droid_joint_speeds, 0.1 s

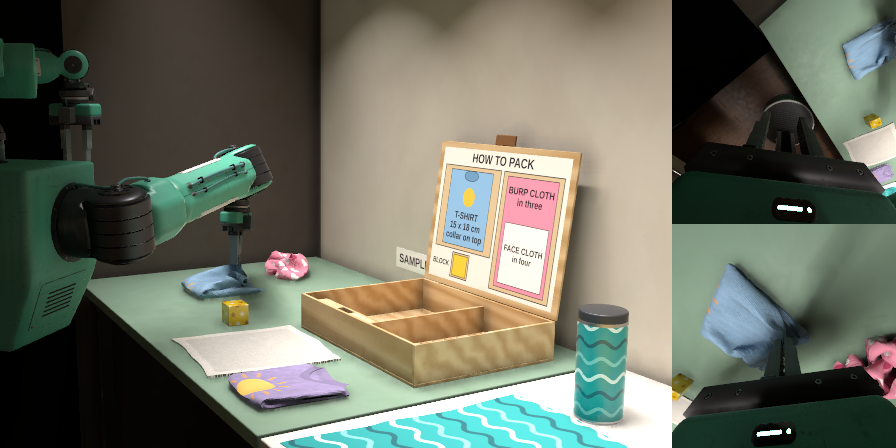R joints 100 13 -115 44 -64 89 -64, 771 -172 68, -14 -1 -99, 99 2 -14, 3. L joints 134 29 -108 92 127 -94 58, 546 126 338, 0 0 -100, -1 -100 0, 40. Torso joints 506. Base. Camera -1210 -982 493, 95 26 -15, 27 -96 0

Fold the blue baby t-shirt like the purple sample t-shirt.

[-0.17, -0.22, 0.00, -0.45, 0.00, 0.12, -0.27, 0.98, -0.01, 0.00, 0.00, -0.01, 0.00, 0.00, -0.01, 0.64, -0.001, 0.000, 0.000, 0.00]
